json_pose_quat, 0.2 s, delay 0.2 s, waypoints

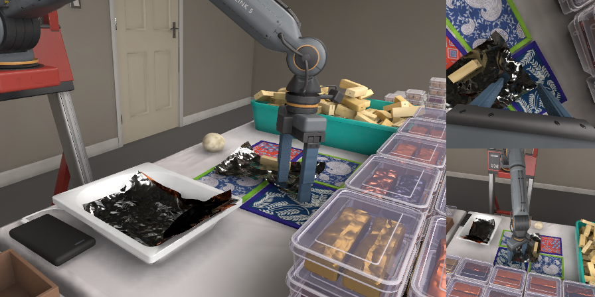R 780 190 21, 2 -3 -100, 74 -67 3, 94. Camera 1018 -476 352, -50 79 -34, 84 55 4
{"arm": {"position": [0.780, 0.190, 0.021], "rotation": [0.018, 0.913, 0.407, 0.001], "gripper": 0.094}}

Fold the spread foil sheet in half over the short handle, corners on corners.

{"arm": {"position": [0.761, 0.201, 0.061], "rotation": [0.019, 0.913, 0.407, 0.001], "gripper": 0.059}}
